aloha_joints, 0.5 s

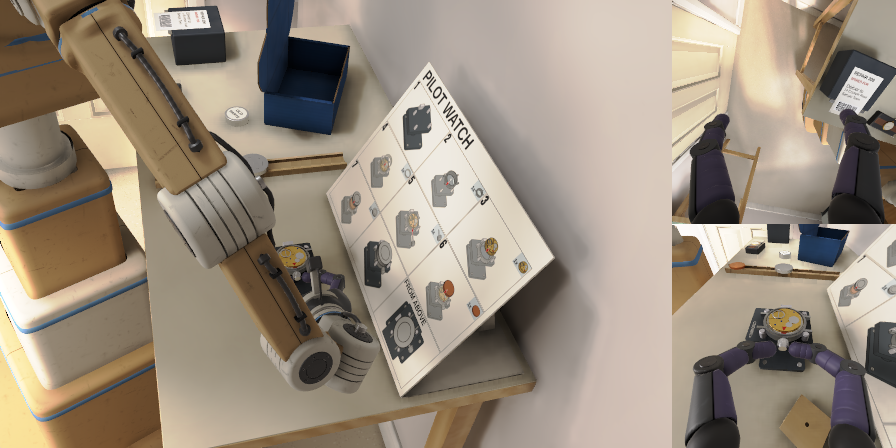R joints 14 63 -87 46 37 75 149, 237 -432 906, 30 86 -42, 94 -33 0, 13, tips 0 -17 130, 0 13 131. L joints 109 44 -125 70 -74 20 -155, 445 448 1084, 0 0 -100, 0 -100 0, 126, tips 0 75 146, 0 -74 147. Torso joints 657. Base. Camera -158 -962 1693, 46 53 -71, 80 -59 8
[1.902, 0.767, -2.181, 1.222, -1.292, 0.348, -2.710, 1.00, 0.000, 0.075, 0.146, 0.000, -0.074, 0.147, 0.240, 1.105, -1.520, 0.798, 0.649, 1.310, 2.593, 0.10, 0.000, -0.017, 0.130, 0.000, 0.013, 0.131, 0.657, 0.000, 0.000, 0.000]

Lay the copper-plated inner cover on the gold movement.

[1.901, 0.767, -2.181, 1.221, -1.292, 0.348, -2.710, 1.00, 0.000, 0.075, 0.146, 0.000, -0.074, 0.147, 0.255, 1.158, -1.557, 0.868, 0.675, 1.274, 2.594, 0.38, 0.000, -0.034, 0.131, 0.000, 0.032, 0.131, 0.657, 0.000, 0.000, 0.000]
